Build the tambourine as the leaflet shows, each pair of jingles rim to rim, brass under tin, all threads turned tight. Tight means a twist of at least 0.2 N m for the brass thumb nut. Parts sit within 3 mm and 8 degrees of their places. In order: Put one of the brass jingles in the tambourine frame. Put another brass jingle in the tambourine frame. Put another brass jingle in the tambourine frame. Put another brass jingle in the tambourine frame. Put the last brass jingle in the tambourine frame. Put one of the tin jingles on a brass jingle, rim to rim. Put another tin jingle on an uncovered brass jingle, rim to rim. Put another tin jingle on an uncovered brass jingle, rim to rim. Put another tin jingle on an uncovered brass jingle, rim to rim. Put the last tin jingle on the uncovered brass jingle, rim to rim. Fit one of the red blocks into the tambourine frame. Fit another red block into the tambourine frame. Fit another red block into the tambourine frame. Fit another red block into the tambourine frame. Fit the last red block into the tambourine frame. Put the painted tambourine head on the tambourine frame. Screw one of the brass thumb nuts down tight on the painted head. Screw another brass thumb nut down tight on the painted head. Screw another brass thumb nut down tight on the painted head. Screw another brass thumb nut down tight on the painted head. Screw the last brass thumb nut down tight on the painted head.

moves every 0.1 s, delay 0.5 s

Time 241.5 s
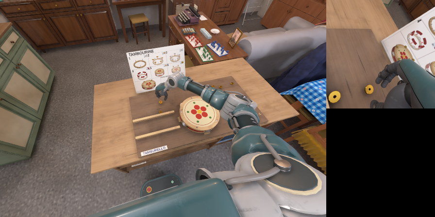C558 R495668377506600494426509566033t515523624i523571625m506571625r490540566l479539560e566598308

hold
R500506499
R500513499
R499518499
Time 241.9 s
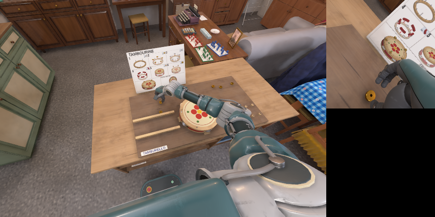C558 R493674379500600500442500581033t515523624i523571625m506571625r490540566l479539560e565604304

R499518499
R499515498
R500511498
hold
R499501499
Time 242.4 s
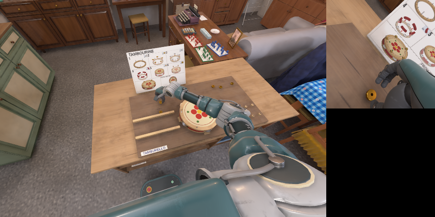C558 R493677379501600500442500581033t515523624i523571625m506571625r490540566l479539560e564605304

hold
hold
Rt501505500i500495500m500495500
Ri500490500
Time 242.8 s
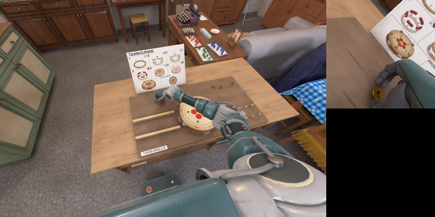C558 R493683379501600500442500581033t515523624i523571625m506571625r490540566l479539560e561607303

Rt500505500i500495500m500495500
Rt500505500i500495500m500495500
Rm500495500
Rt500505500
R500497499t501513496i499494498m500495497r500500499l500500499
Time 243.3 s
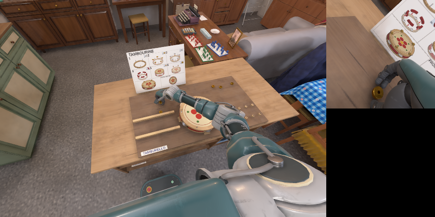C558 R493684379501600501442500581029t515525624i524568625m506568625r490540566l479539560e561607303

R500495499t503525491i498489496m499490495r500500497l500500497
R499491499t503525491i498489496m499489495l501500497
R499488498500499500500t502522492i498488496r500500497
R499483498500494500500t501514496i499492497m500492497r500500497l501501497
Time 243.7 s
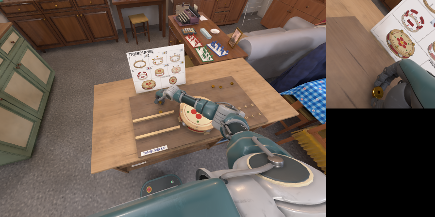C558 R493683379501600500442500581020t515528625i524562626m506563626r490540566l479539560e561607303

R500479498500486500500t501513496
R500475498500475500500t501513497i499493498m500493498r500500497l500500498
R501472498500467500500t501513496r500500497l500500498
R505472494500461500500t501515495i499493498m500492497l500500498
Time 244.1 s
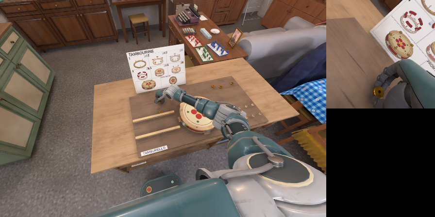C558 R493681379501600501441500581016t515531624i523562625m505563625r490540563l479539557e562606303

R514474488500457500500t501516495i499492498r500501498l500501498
R522480482500455501500t501515496
R528487478499453501500r500501499l500501499
R530495475499451501500
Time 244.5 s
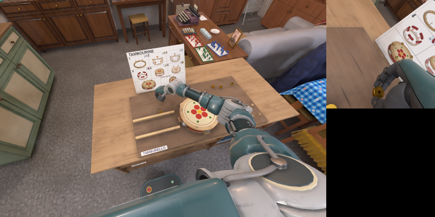C558 R493673379501600500424500565017t515530624i524561625m506563625r490540560l479540554e565602306

R531498474499450500500t501514496i499494498m500493497r499501499l500501499
R531499473500450500500t501513496m500494497e491491510
R532499473499450500500t501512497i499495498m500494498r500501499
R533500474499450500500r500502499
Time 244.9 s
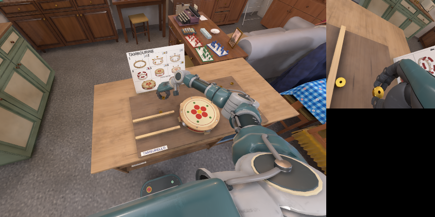C558 R499665374501600501401501513017t515530624i524561625m506563625r490541558l479541552e568596308

R531500475499450499500
R528500477500450499500i499494498
R523501479500450499500
R518502484499455499500e493494506
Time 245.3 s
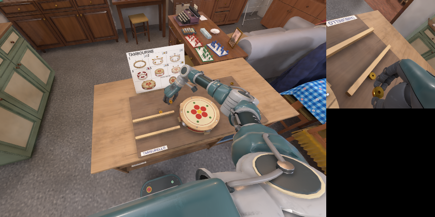C558 R513664363500600501419501441017t515530624i524561625m506563625r490542556l478542551e567593311

R512503489499467499500e493495506
R506503494499480499500
R502502496500491499500t501511497i499495499
Rt501509498i499496499m500495498
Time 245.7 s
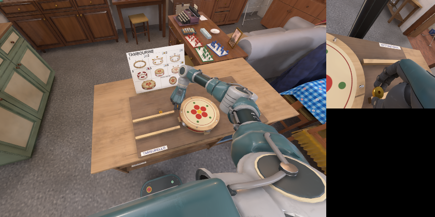C558 R524664356500600501467501406017t515530624i524561625m506563625r490543556l478542551e565591312

hold
Rt501508498
Ri499496499m500496498
R500501499
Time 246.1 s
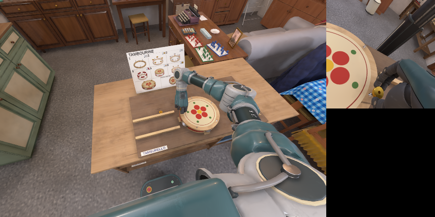C558 R528666352500600500507500400017t515530624i524561625m506563625r490543556l478542551e564590314

R500503499
R500505498
R500506498
R500506499t501510497m500495498
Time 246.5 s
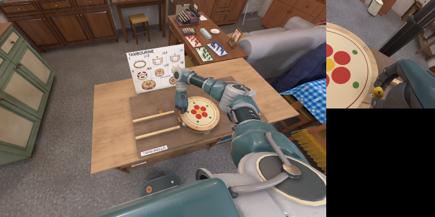C558 R528666352500600500508500400018t515529625i524561625m506563625r490543556l478542551e564590314

R500506499
R499505498i499495498
R499505498t501511497
R499503498t501512497i499494498m499494498
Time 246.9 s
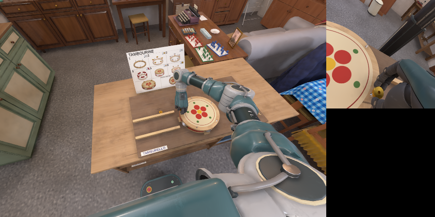C558 R528668352500600500508500400018t515529625i523562625m507563625r490543556l478542551e563590314

Rt502514496
Rt502515496i499493498m499493497
Rt502514496i499494498
hold
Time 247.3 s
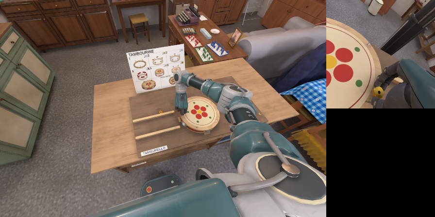C558 R528670352500600500508500400018t515529624i523561625m507563625r490543556l478542551e562591314

R499499499500502500500t501513496m500495498
R500499499500507500500t501513497i499495499
R500499499500516500500t501512497
R500498498500527500500
R500498498500539500500t502511497
R500498498500550500500t502510497i500496498e532503483
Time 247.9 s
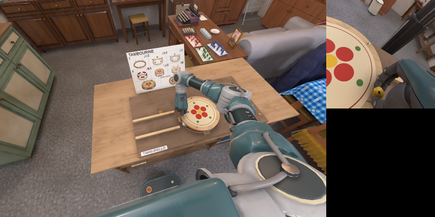C558 R528671352500600500508500400017t515529624i523561625m506562625r490543556l478542551e562592314

R499498498501557500500t502511497
R499497498501560500500t502512497i499495498
R499497498500561500500t502515496i499494498m500493497
R499497498500561501500t503517495i499493498m500492497e544495466
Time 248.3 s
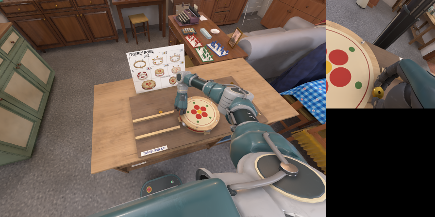C558 R529671352501600500481500402017t514529624i523561625m506563625r490543556l478542551e567593311

R499497499501559501500t503516495
R499497499501552500500
R499498500501547500500t503514496i498493498
R500498500501542500500
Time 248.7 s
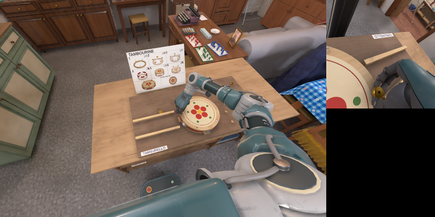C558 R528671352501600501424501435017t514529624i524561625m506563625r490543556l478542551e579594303

R500498499501539500500e514494486
R500498499501536500500t502513497i499493498m499492497e508507482
R499498499501536500500t502512497e502523475
R498498498500539500500i499494498m500493497e493539468
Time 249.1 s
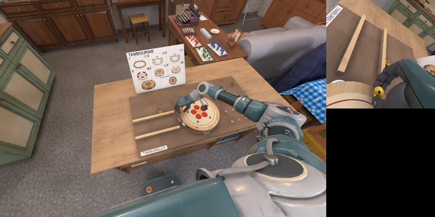C558 R528671352501600499401501516017t515530624i524561625m506563625r490543556l478542551e596590290

R498499498500543500500t502511497m500494498e485546466
R498499498501548499500t502510497i499495498m500495498
R498499499501554499500t502509498i499496499
R498499499500559499500t501509498
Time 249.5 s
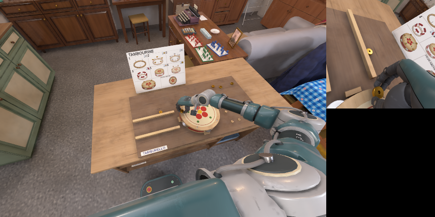C558 R528671352501600500419501559017t515530624i524561625m506563625r490543556l478542551e600589285

R498499499500561499500
R497499499500561499500
R497499499500561499500e431531510
R497499499500561499500t502508498i499496499m500496498
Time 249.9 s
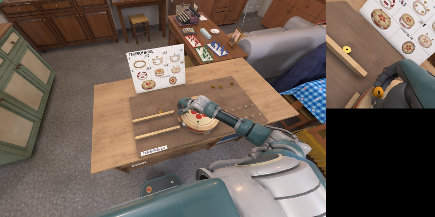C558 R528671352500600500473500596017t515530624i524561625m506563625r490543556l478542551e591611270

R497500499499561499500
R497500499499558499500i499497499e438503525
R496500498499551499500m500496499r500499501l500500501
R497500499499544499500t502509498i499496499m500495499e443496518
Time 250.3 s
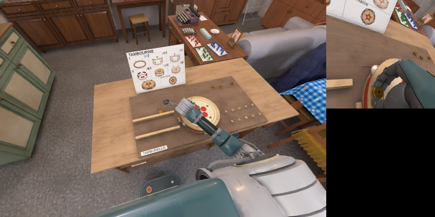C558 R529671352500600500544500590018t515529625i524561625m506563625r490543556l478542551e574624267

R497500500499544500500t502510497i499495498m500494498e424493512
R497500499499548500500r500501499e415483516
R496500498499548500500i500497499m500495498l501500499e427472524
R497500499499541500500t503512497i500496499e450470528
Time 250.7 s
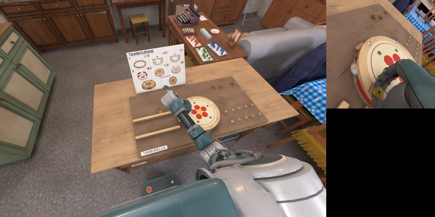C558 R529671352500600501596500529018t515529624i523561625m506563625r490543556l478542551e548631274

R498499499499531500500t502515496i499493498m499493497e471475525
R498499499500517500500
hold
R497499499500500500500t502513497i499495499m500494498
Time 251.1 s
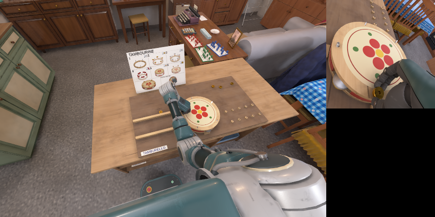C558 R529671352500600501594500466018t514529624i523561625m507563625r490543557l478542552e522628279

hold
Rt501509498i499496499m500496499
R498500499500499500500t500504499i500498499m500498499
R499500498500498500500t500499500i500499500m500500499
